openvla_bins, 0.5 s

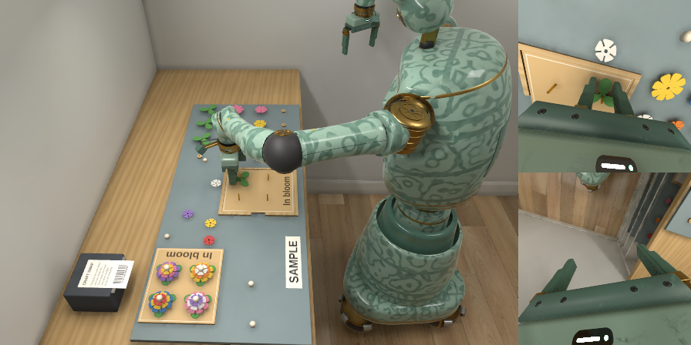R 359 -455 1507, 3 73 69, -89 34 -32, 110. L -81 13 1289, 3 72 69, 0 -70 72, 30. Base. Camera 924, -2 -73 -68

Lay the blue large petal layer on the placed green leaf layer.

128 128 128 128 128 128 255 125 81 130 128 128 128 69 128 128 128
